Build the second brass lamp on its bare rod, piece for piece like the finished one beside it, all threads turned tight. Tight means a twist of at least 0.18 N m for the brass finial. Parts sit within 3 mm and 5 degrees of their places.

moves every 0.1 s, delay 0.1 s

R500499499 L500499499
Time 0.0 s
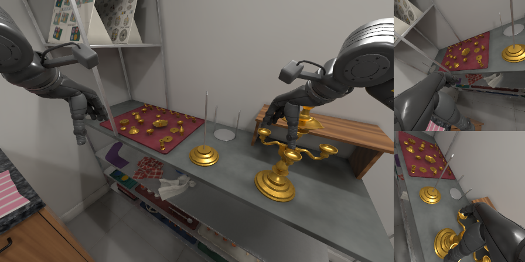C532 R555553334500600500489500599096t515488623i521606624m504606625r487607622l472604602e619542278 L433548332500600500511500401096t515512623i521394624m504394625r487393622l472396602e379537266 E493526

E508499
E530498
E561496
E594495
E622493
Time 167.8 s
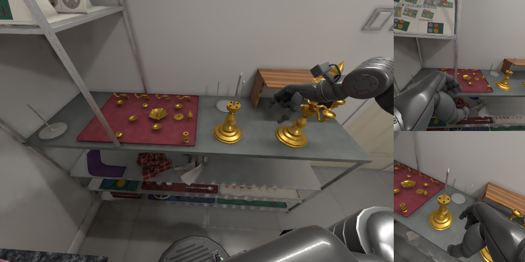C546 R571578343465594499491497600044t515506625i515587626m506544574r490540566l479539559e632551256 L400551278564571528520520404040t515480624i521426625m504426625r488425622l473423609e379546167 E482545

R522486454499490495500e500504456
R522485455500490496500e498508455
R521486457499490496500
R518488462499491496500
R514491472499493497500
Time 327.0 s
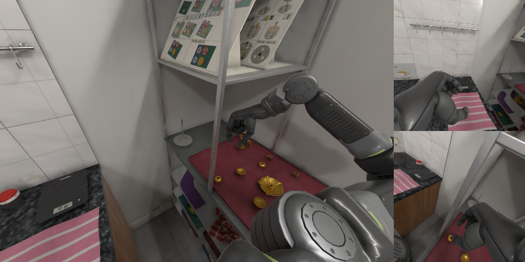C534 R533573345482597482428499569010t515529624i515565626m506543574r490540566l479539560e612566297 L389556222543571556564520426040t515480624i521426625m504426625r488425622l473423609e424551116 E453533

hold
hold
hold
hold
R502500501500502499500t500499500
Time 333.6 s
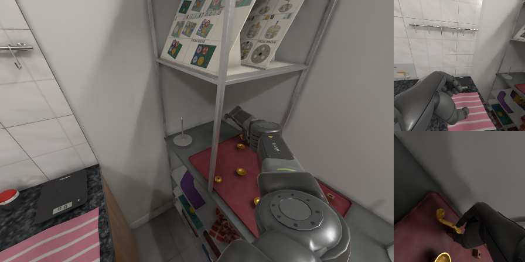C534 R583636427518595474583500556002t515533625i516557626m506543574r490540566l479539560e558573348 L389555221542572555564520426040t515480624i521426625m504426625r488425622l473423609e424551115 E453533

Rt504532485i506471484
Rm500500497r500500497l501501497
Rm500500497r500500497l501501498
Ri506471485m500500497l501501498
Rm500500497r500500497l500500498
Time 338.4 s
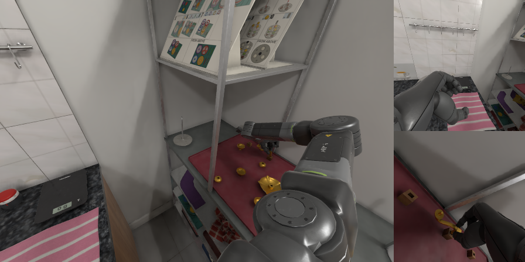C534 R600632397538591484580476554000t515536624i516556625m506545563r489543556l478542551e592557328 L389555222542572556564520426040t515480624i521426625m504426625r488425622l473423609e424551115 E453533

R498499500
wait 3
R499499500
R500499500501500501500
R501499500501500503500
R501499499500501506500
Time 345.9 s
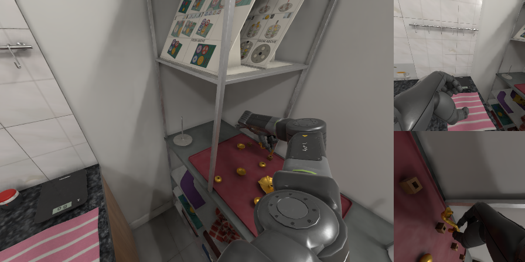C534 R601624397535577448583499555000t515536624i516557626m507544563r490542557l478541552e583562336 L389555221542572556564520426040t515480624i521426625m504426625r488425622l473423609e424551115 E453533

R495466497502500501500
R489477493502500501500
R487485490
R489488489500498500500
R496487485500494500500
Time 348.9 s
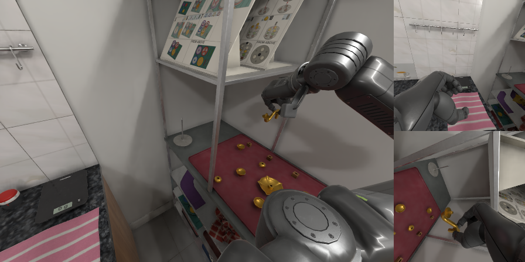C534 R561549355546579540435499576000t515536624i516557626m507545562r490542556l478542551e613548286 L388556222542572556564520426040t515480624i521426625m504426625r488425622l473423609e423551115 E453533

R480485497500490501500
R487491499500493501500
R494496500
R498498501
hold
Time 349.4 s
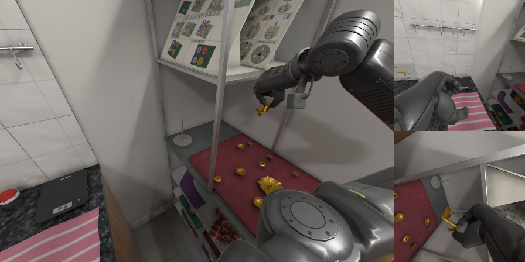C534 R555544354541580545427499569000t515536624i516557626m507545562r490542556l478542551e612547290 L389555222542572556564520426040t515480624i521426625m504426625r488425622l473423609e424551115 E453533

hold
hold
hold
R499500501
R499500502
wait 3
B500503500
B500513500
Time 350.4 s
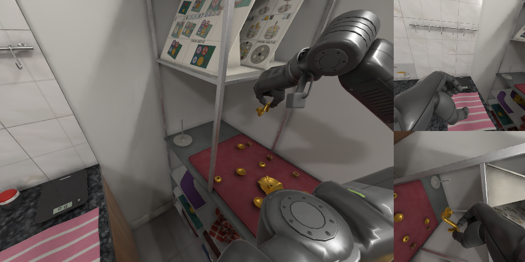C534 R555545354541580545427498569000t515536624i516557626m507545562r490542556l478542551e612547290 L389555222542572556564520426040t515480624i521426625m504426625r488425622l473423609e423551115 E453533

B500526500
R495497496500500499500 B500538500
B500548501
B500554501
B499556500
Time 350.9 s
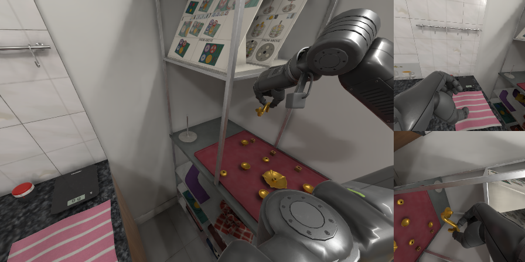C534 R555545354541580544427499569000t515536624i516557626m507545562r490542556l478542551e610546288 L388556221542571556564520426040t515480624i521426625m504426625r488425622l473423609e421551113 E453533

R501500503 B499554500
B500546500
B500538500
B500526500
B500513500
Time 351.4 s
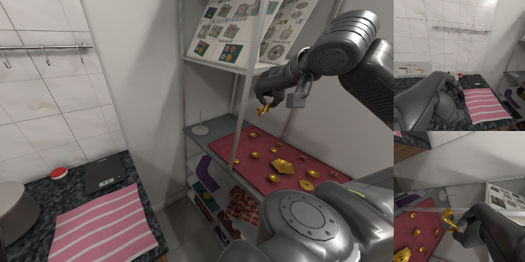C534 R556544355541579545427499569000t515536624i516557626m507545562r490542556l478542551e613547291 L389556222543571556564520426040t515480624i521426625m504426625r488425622l473423609e424551116 E453533

B500503498
B500500493
B500500485
B500500477
B500500471
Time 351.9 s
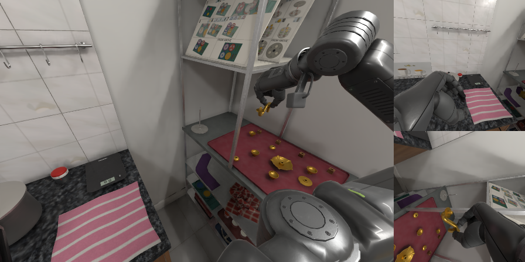C534 R556545354541580544428499569000t515536624i516557626m507545562r490542556l478542551e612546289 L388555222542572555564520426040t515480624i521426625m504426625r488425622l473423609e422551115 E453533

B500500464
B500500458
B500500451
B500500446
B500500440
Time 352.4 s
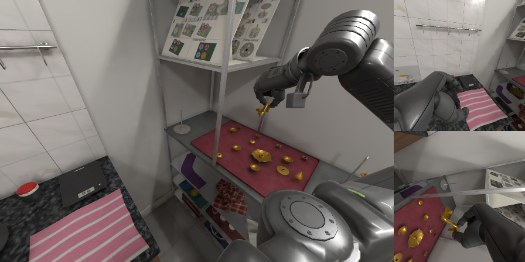C534 R556545354541580544427499569000t515536624i516557626m507545562r490542556l478542551e614546288 L388555222542572556564520426040t515480624i521426625m504426625r488425622l473423609e421551117 E453533

B500500435
B500500431
B500500427
B500500423
B500500421
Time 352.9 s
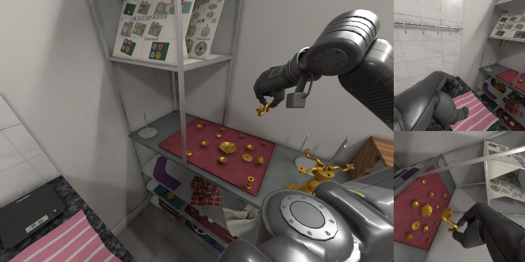C534 R556545354541580544427499569000t515536624i516557626m507545562r490542556l478542551e614546287 L389555222542572556564520426040t515480624i521426625m504426625r488425622l473423609e420551118 E453533

B500500420
B500500417
B500500417
B500500416
B500500416
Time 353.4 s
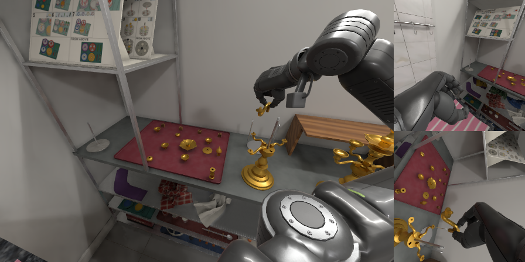C534 R556545354541580544427499569000t515536624i516557626m507545562r490542556l478542551e614547287 L389555222542572555564520426040t515480624i521426625m504426625r488425622l473423609e420551118 E453533

B500500417
B500500419
B500500421
B500500424
B500500428
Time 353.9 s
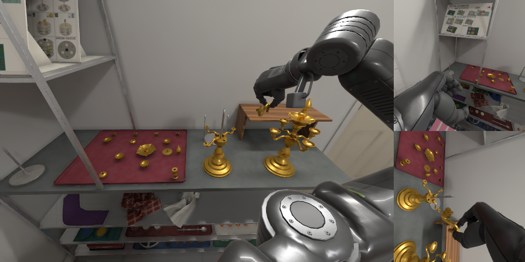C534 R556545354541580544427499569000t515536624i516557626m507545562r490542556l478542551e614547287 L389555222543572555564520426040t515480624i521426625m504426625r488425622l473423609e420551118 E453533

B500500432
B500500436
B500500441
B500500445
B500500452
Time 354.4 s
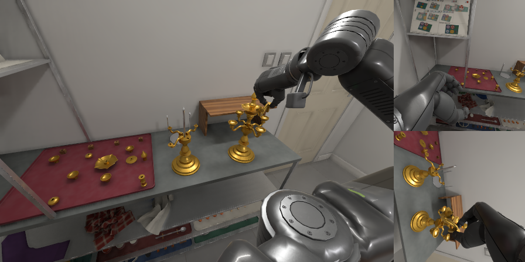C534 R556545354541580544427499569000t515536624i516557626m507545562r490542556l478542551e614547288 L389555222542572555564520426040t515480624i521426625m504426625r488425622l473423609e421551117 E453533

B500500458
B500500465
B500500471
B500500478
B500500486
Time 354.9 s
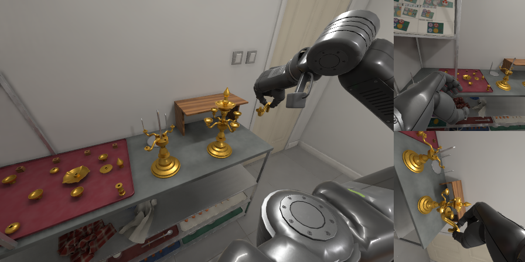C534 R556545354541580544427499569000t515536624i516557626m507545562r490542556l478542551e613547290 L389555222542572555564520426040t515480624i521426625m504426625r488425622l473423609e423551116 E453533

B500500493
hold
hold
hold
R496501501500498500500
R492503502500496500500
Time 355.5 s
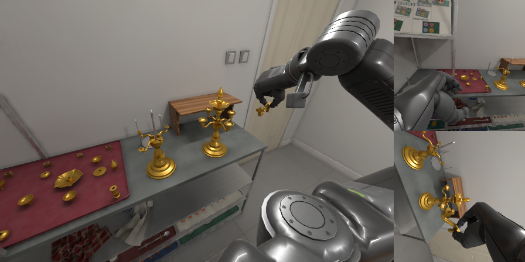C534 R555545354541580544427499569000t515536624i516557626m507545562r490542556l478542551e612547291 L389555222542572556564520426040t515480624i521426625m504426625r488425622l473423609e424551115 E453533

R486508504500492500500
R480512506500487500500
R474515507500484500500
R470517508500482500500
R470517508500481500500
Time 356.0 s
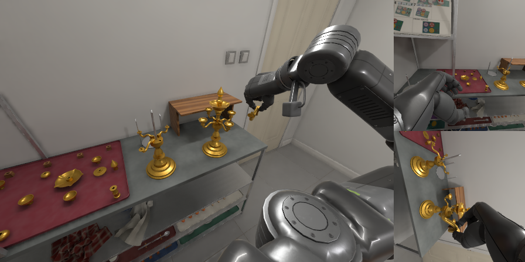C534 R546551357531580552415499552000t515536624i516557626m507545562r490542556l478542551e612551295 L389555222542572556564520426040t515480624i521426625m504426625r488425622l473423609e424551115 E453533

R470517508500481500500
R471517507500481500500
R470518507499481500500
R470518508499481501500
R470518509500481501500
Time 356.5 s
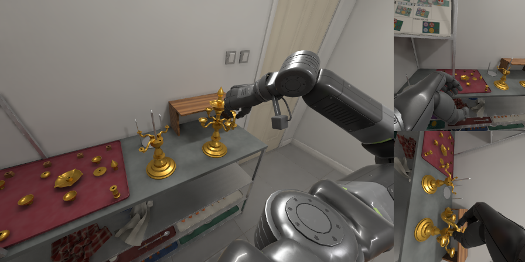C534 R529560361512580559402500520000t515536624i516557626m507545562r490542556l478542551e610554302 L389555222542572556564520426040t515480624i521426625m504426625r488425622l473423609e424551115 E453533

R471517509500481500500
R471517509500481500500
R470518509500481500500
R470518508500482500500
R470518508500481500500
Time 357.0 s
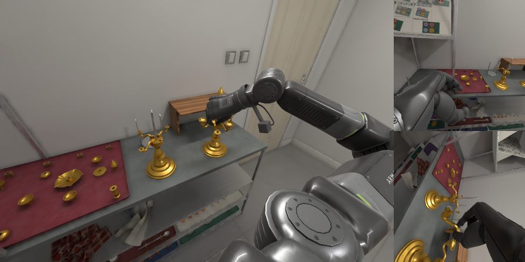C534 R513570366491580560401500485000t515536624i516557626m507545562r490542556l478542551e605555312 L389555222542572556564520426040t515480624i521426625m504426625r488425622l473423609e424551115 E453533

R470516509500481501500
R469514508500481501500
R468511507500481500500
R466508505500481500500
R465506505500481500500
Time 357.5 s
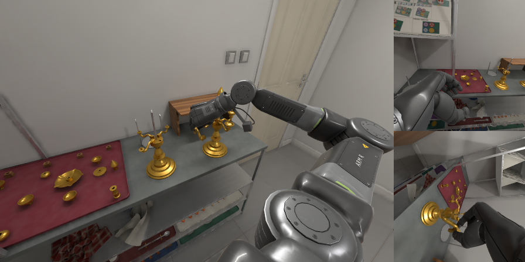C534 R496578369470580553412499452000t515536624i516557626m507545562r490542556l478542551e595556326 L389555222542572556564520426040t515480624i521426625m504426625r488425622l473423609e424551115 E453533

R464505505500481500500
R465505506500482500500
R465506508500482500500
R466507509500482500500
R466508511500481500500
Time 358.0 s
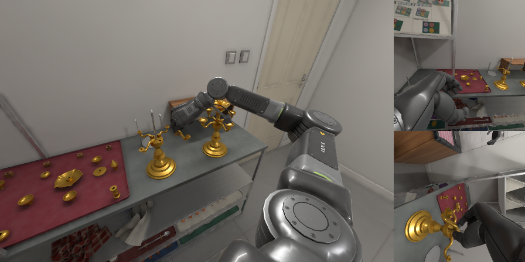C534 R477581372454580539434499425000t515536624i516557626m507545562r490542556l478542551e577559340 L389555222542572556564520426040t515480624i521426625m504426625r488425622l473423609e424551115 E453533

R468510512500481500500e457503522
R471511513500483500500e457502519
R474512512501485500500e462503514
R483514508501490500500
R491514505500495500500
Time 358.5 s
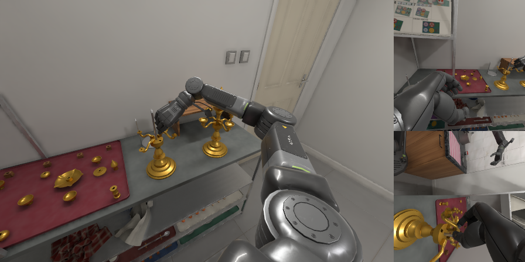C534 R462587377444580523460499408000t515536624i516557626m507545562r490542556l478542551e557561349 L389555221542572555564520426040t515480624i521426625m504426625r488425622l473423609e425551115 E453533

R497509502500498499500
hold
R500499500
hold
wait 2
R500499500
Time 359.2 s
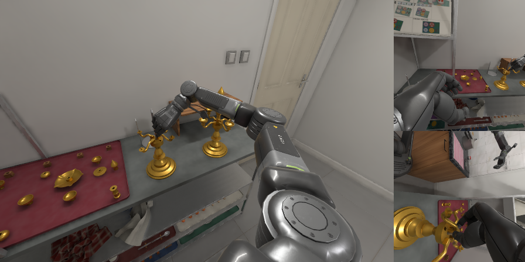C534 R461591378444580522463499407000t515536624i516557626m507545562r490542556l478542551e556562350 L389555221542572556564520426040t515480624i521426625m504426625r488425622l473423609e425551115 E453533

R501499500
hold
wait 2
R500500500499500501500
R501500500498500502500
R502500501497500503500
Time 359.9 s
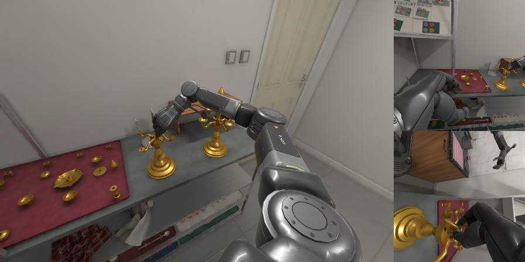C534 R461591378443580521463498407000t515536624i516557626m507545562r490542556l478542551e556562349 L389555221542572556564520426040t515480624i521426625m504426625r488425622l473423609e425551115 E453533

R503501502496501504500
R505502502493501507500
R507503503491501509500
R506502503492501508500
R504502502494501505500
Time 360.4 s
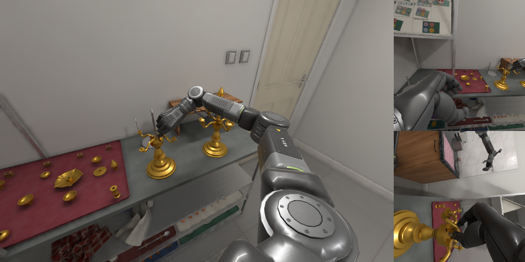C534 R463592378434574512463482409000t515536624i516557626m507545562r490542556l478542551e559565348 L389555221542572556564520426040t515480624i521426625m504426625r488425622l473423609e424551115 E453533

R502501501496501503500
R500500501498500502500
R500500500499500501500
hold
hold
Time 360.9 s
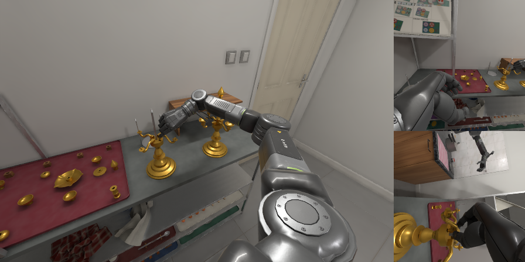C534 R464592379431572510463477410000t515536624i516557626m507545562r490542556l478542551e560566348 L389555221542572556564520426040t515480624i521426625m504426625r488425622l473423609e424551115 E453533

hold
R499499501
R499500501
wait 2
R500500500
hold
R500500501
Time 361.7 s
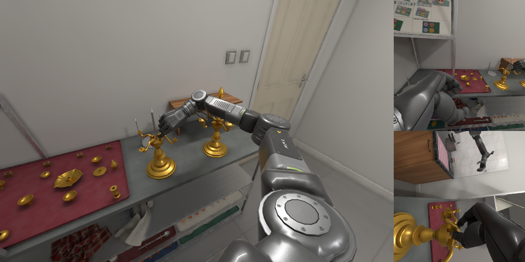C534 R464593379431572510463477410000t515536624i516557626m507545562r490542556l478542551e560566348 L389555221542572556564520426040t515480624i521426625m504426625r488425622l473423609e424551115 E453533

hold
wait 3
R500500500500499499500
R499500499501499497500
R498499499503500495500
R497499498504501493500
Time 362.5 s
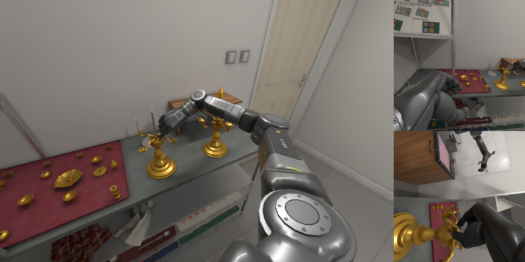C534 R464593379434574511463480409000t515536624i516557626m507545562r490542556l478542551e559566348 L389555221542572555564520426040t515480624i521426625m504426625r488425622l473423609e424551115 E453533

R497499498504501492500
R497500499504501493500
R497500499504501494500
R498500499503500494500
R498500499503500495500
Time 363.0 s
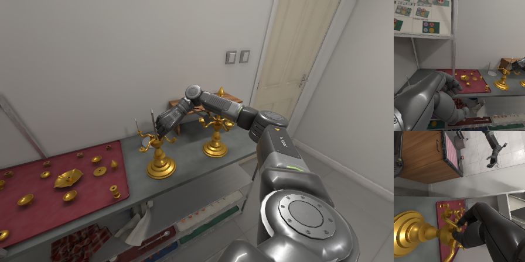C534 R463593378444581517460491409000t515536624i516557626m507545562r490542556l478542551e557564349 L389555221542572556564520426040t515480624i521426625m504426625r488425622l473423609e424551115 E453533

R498501499503500497500
hold
hold
hold
R500503500
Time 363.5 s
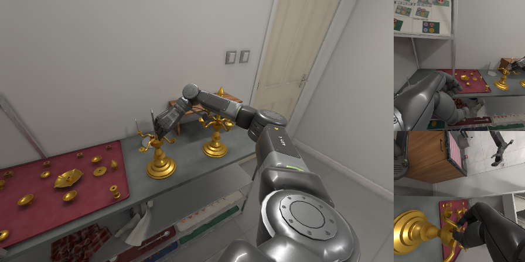C534 R462594378446582519460495409000t515536624i516557626m507545562r490542556l478542551e557563349 L389555221542572556564520426040t515480624i521426625m504426625r488425622l473423609e424551115 E453533

R499506500501500499500
R499507501
R498505501501500499500
R499503500
hold
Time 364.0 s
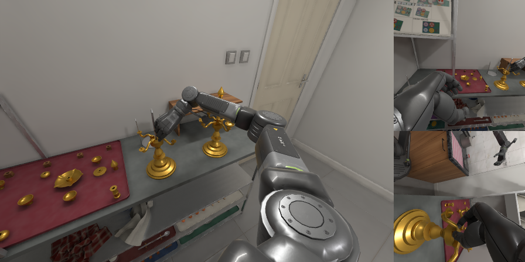C534 R462597378447582520460497409000t515536624i516557626m507545562r490542556l478542551e557564349 L389555221542572556564520426040t515480624i521426625m504426625r488425622l473423609e425551115 E453533

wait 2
R499500501t501516494i503484493
Rt501500500i500499500
Rt500499500i500501500
Rt500498500i499501500
Rt500498500i500501500
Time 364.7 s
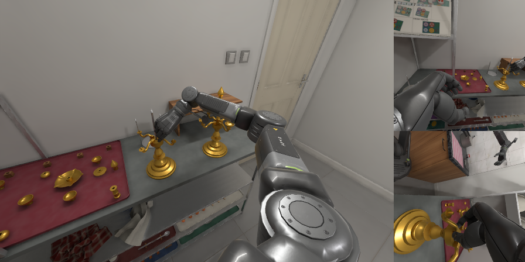C534 R462597378447582520460497409003t515534625i516559626m507545562r490542556l478542551e556564349 L389555222542572556564520426040t515480624i521426625m504426625r488425622l473423609e424551115 E453533

Rt500498500i500502500
Rt500494500i499507499m500499504r500500503l500498503
Rt500494500i499506499r500499504l500499503
Rt500496500m500499508r500497504l501498506
Rt500499500i500501500m500500504r500499505l501500504
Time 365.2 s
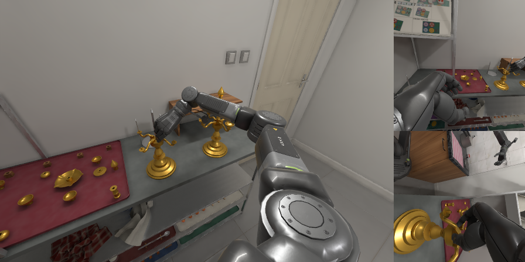C534 R462597378447582520460497409011t515528625i515565625m507544566r490542559l478541553e556564349 L389555221542572556564520426040t515480624i521426625m504426625r488425622l473423609e425551115 E453533

Rt500501500l500500503
Ri500499500m499500502r500500504l500500502
Rr500500502
Rr500500502
Rm500500502l501500501
R501497500m500500502r500500501
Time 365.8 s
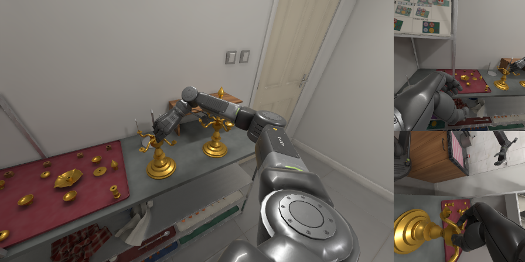C534 R462597378447582520460497409011t515529625i515565625m506544571r490540565l478540558e556564349 L389555221542572556564520426040t515480624i521426625m504426625r488425622l473423609e425551115 E453533

R502492499m500500502l500499501e502494500
R505483498m500500502l500499501e505492499
R510476496e509490498
R513472494499501500500
R514471491499502500500
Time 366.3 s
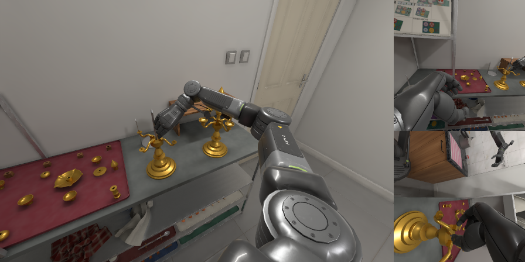C534 R466587376447582520459496409010t515529625i515565625m506543574r490540566l479539560e560560348 L389555221542572555564520426040t515480624i521426625m504426625r488425622l473423609e425551115 E453533

R510473486497505499500t500494500i500505500
R504475480493509498500t500493500i500507500
R496479477491512498500
R490483476490515498500t500497500
R485488476490515497500
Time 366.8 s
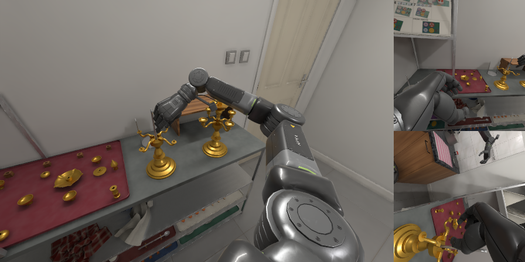C534 R467575366453586520443488419020t515522625i515572625m506543574r490540566l479539560e566557346 L389555221542572556564520426040t515480624i521426625m504426625r488425622l473423609e424551115 E453533

R481492478489515497500
R477495480489516498500
R475498482489516498500
R473500483489516498500
R472502486490516498500e486494505
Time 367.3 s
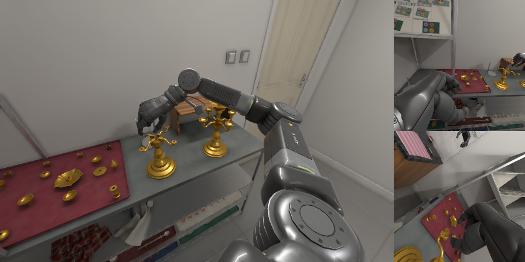C534 R456573355463592514422477442021t515522625i515572625m506543574r490540566l479539560e562556348 L389555221542572556564520426040t515480624i521426625m504426625r488425622l473423609e424551115 E453533

R471503488490516498500
R471504491490515498500
R470506494489515497500
R470507497489516497500
R469508498490516498500
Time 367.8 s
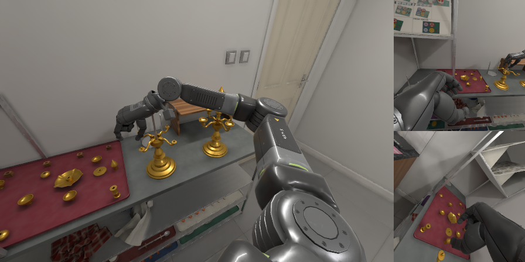C534 R440576350471595506408473472021t515522625i515572625m506543574r490540566l479539560e551553351 L389555221542572556564520426040t515480624i521426625m504426625r488425622l473423609e425551115 E453533

R469508499490516498500
R470507498490516498500
R470507496490516498500e474492502
R474505493491515498500
R479503491492513498500
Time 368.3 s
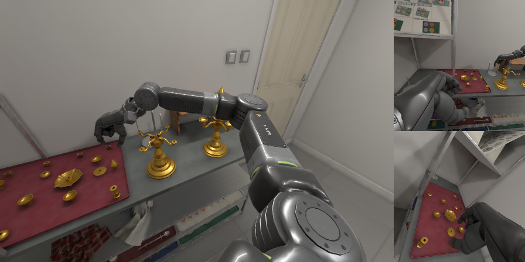C534 R424580347475597496403475504021t515522625i515572625m506543574r490540566l479539560e537550352 L389555221542572556564520426040t515480624i521426625m504426625r488425622l473423609e425551115 E453533

R485501491493510499500
R490501492495508499500
R493502493496508499500
R493505492495509499500
R493512493493511499500
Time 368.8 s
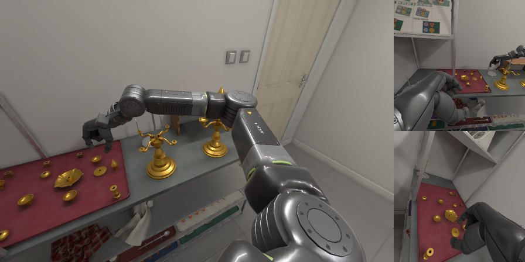C534 R418582343476597490405479523021t515522625i515572625m506543574r490540566l479539560e531549352 L389555221542571556564520426040t515480624i521426625m504426625r488425622l473423609e425551115 E453533

R495520496491513498500
R498526499490514498500
R500530501490515497500e496507500
R501531502490516497500 Le500499500
R501531502490516498500
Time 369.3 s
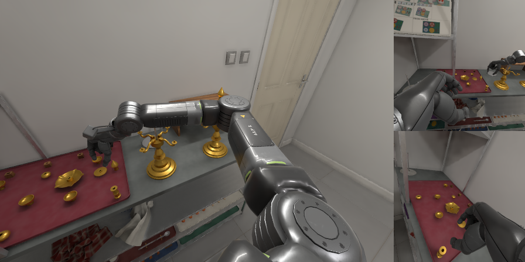C534 R416596341476595479414489550021t515522625i515572625m506543574r490540566l479539560e528554352 L389556222542572556564520426040t515480624i521426625m504426625r488425622l473423609e425551115 E453533

R502535501490515498500
R500530502491514498500e496511500
R501529501493511498500e496510500
R501523501496506499500e498509500
R501521501
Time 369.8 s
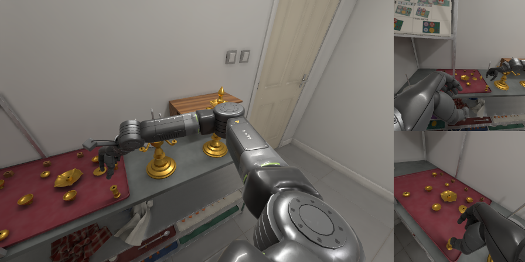C534 R417611341473592471426500568021t515522625i515572625m506543574r490540566l479539560e526559352 L389555221543572556564520426040t515480624i521426625m504426625r488425622l473423609e425551115 E453533

R500525501
R501526501
R501520501
R500511501
R500505500
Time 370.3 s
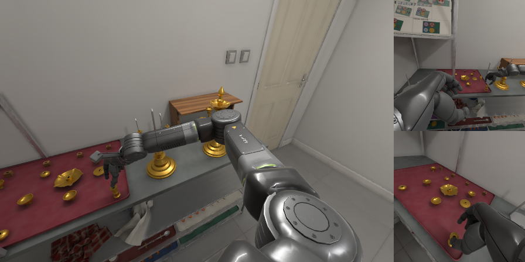C534 R417622341474592471426500568021t515522625i515572625m506543574r490540566l479539560e525565352 L389555221543571556564520426040t515480624i521426625m504426625r488425622l473423609e425551115 E453533

hold
hold
R502503500
R503509499
R503517499
R503521499
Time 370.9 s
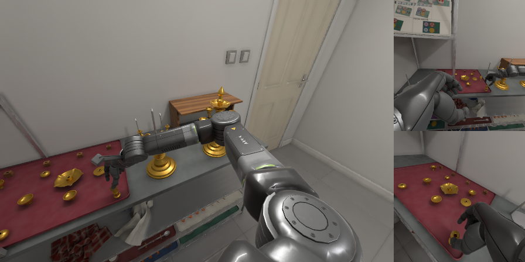C534 R418625341474592471426500568021t515522625i515572625m506543574r490540566l479539560e525568352 L389555221543571556564520426040t515480624i521426625m504426625r488425622l473423609e425551115 E453533

R502521500e498508498
R501517501
R500509501
R501504500
hold
